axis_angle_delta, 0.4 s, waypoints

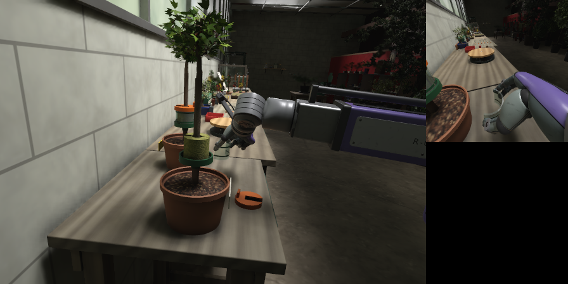R 683 -135 946, 61 -24 -76, -37 -93 0, 54, tips 15 10 123, 24 81 123, 6 77 123, -8 28 65, -17 31 57. Base. Camera 507 596 1180, 27 -92 -29, -95 -30 5

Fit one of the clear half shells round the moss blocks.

position: 0.8 4.3 2.3; rotation: 0.06 0.07 1.00 25.7; gripper: 3.9; thumb: 0.1 1.2 -0.1; index: -0.1 -1.0 -0.1; middle: 0.0 -0.7 -0.1; ring: 0.0 0.0 -0.1; little: 0.1 0.0 0.1
base: 0.0 0.0 0.0
